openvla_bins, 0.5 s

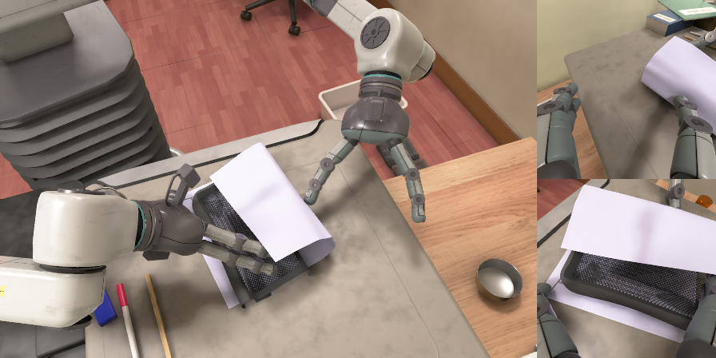R -59 69 619, 58 9 81, 72 40 -56, 126, tips 0 -102 125, 12 102 129, -12 103 129. L 133 34 585, -17 98 -8, -95 -14 29, 126, tips 0 75 145, 12 -74 147, -12 -74 147. Camera 571, -7 -61 -79

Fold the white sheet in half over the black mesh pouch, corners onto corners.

127 129 127 129 132 132 255 128 128 128 128 128 128 128 128 128 126 129 126 128 128 128 255 128 128 128 128 128 128 128 128 128
